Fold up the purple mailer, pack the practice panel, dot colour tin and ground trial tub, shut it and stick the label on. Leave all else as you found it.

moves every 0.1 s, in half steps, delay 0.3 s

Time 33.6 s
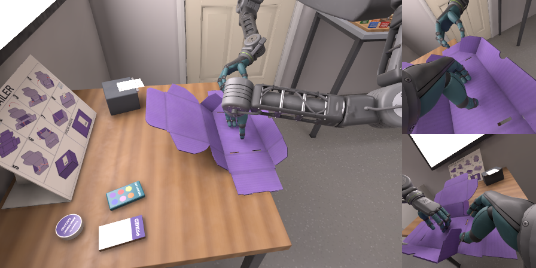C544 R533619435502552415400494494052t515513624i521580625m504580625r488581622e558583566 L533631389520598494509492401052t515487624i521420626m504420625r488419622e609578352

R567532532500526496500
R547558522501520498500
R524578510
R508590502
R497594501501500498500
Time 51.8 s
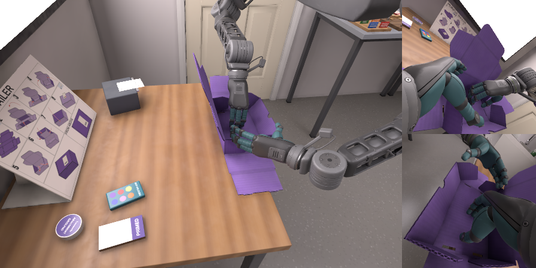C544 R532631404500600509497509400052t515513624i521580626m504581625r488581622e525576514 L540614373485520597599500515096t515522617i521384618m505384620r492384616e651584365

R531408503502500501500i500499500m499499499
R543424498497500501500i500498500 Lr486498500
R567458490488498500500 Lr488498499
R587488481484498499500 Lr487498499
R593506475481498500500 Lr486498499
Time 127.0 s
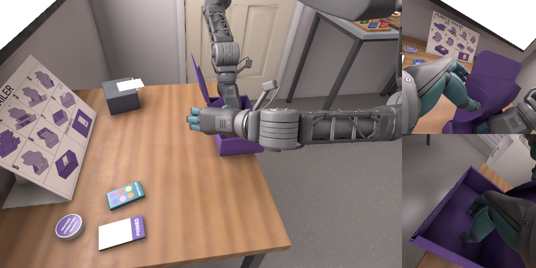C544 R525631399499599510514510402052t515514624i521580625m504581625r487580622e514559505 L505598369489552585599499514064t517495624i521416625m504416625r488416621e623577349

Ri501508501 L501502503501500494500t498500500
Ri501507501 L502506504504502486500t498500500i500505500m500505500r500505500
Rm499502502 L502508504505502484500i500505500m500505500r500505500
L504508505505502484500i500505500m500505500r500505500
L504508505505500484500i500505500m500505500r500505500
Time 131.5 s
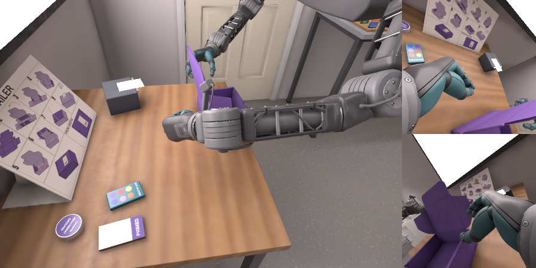C544 R501606440513533407406474477052t515514624i521581626m504580626r487580622e562583567 L487602369507544589593464510000t514460624i521451625m504451624r488449622e593570351

R500500500 B512498500
Li501498500 B524494500
L493496500500500500500 B537492500
B548491500
Lt500498499 B555488500
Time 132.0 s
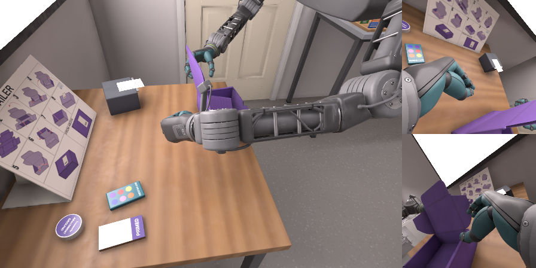C544 R499606439514533407406475477052t515514624i521580626m504580626r487580622e560583567 L485602369507544589592463510000t514460623i521452625m504451624r488449622e591570351

B559487500
B561487500
B559487500
L499500497 B555488500
B549490500
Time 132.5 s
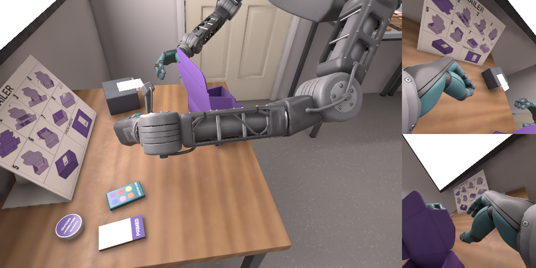C544 R469606435513533407406474477052t515514624i521580626m504580626r487580622e534583563 L455602365507544590593463510000t514461623i522452625m504451624r488449622e565570347

B539492500
R504502500 B528494500
B515497500
hold
hold
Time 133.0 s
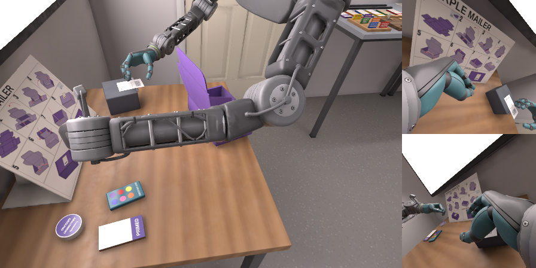C544 R442605431513533407406474477052t515514624i521580626m504580626r487580622e505583559 L427601360507544589593464510000t514461623i522452625m504451624r488449622e536570343

Lt501497499
Li500498500
hold
hold
hold
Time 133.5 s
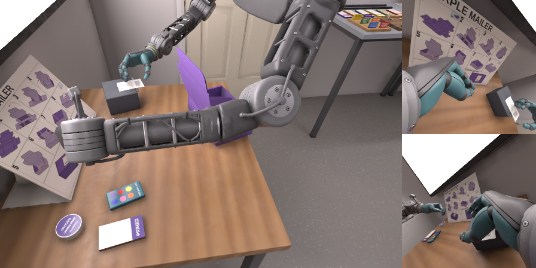C544 R441606431514533407406475477052t515514624i521580626m504580626r487580622e501583559 L427602360508544590592463510000t514460623i522452625m504451624r488449622e532570343

R483496471500496500500t500496500i500504500m500504500r500504500 Lt501498499
R459492444500490500500 Lt500507501i501489502m499491502r499491502
R435492446 Lt500526502i503470504m499472503r499476503
R422496466500496500500 L500498493t500538501i502460502m500462501r499460500
R421500480 L513498468500498507500t500534500i500461499r501468498
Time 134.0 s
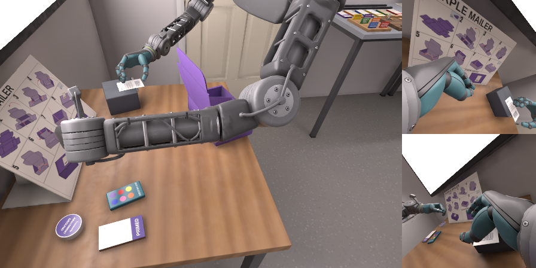C544 R438605427516533407406475475055t515512624i521582626m504582626r487582622e498584557 L427602361508544590592463510000t514461623i522452625m504451624r488449622e532570342

R417500486 L524494435498496515500t501520499i498475497
R416500484 L531490416497496517500i498486497m500490499r501492498
R413500484 L532490414498496518500i499493497
R414500487 L529492419498496518500
R421500491502500501500 L527494422494492517500t500499500r500499500
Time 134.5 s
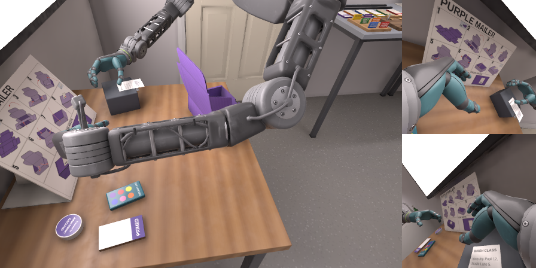C544 R417605419519533407407474472059t515510624i521584626m504584626r487584622e475576547 L429601351503545589595470512074t514500624i522410628m504412626r488409622e535570341

R450500493 L526504434484478514500i500500499
L527514448476462509500
L529520461473456502500i500501500
L528520463472454499500e594494480
L520518460471454498500
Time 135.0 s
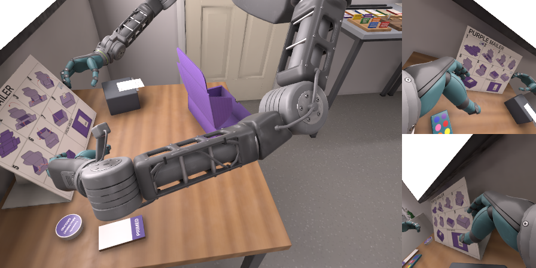C544 R398604416519533407408474472059t515510624i521584626m504584626r487584622e459566537 L435600330484552584595486526080t515501624i521406626m504406625r488406621e544570337

L518518459471456494500
L519520462473456490500
L519522465472456488500e527502505
L516522466474456484500
L514522466478454482500
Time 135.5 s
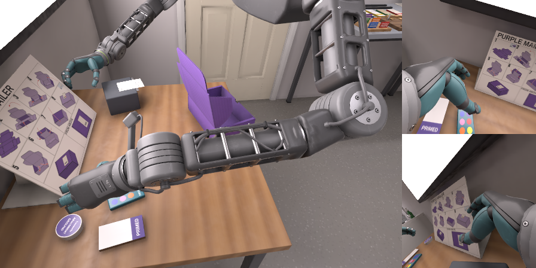C544 R399604416519533408408474472059t515510624i521584626m504584626r487584622e459566537 L441606318457573553575497566080t515501624i521406626m504406625r488405621e567568332

L514522473480454479500
L514524481483452473500
L512524484486452470500
L510526487490454470500
L511526490493454470500
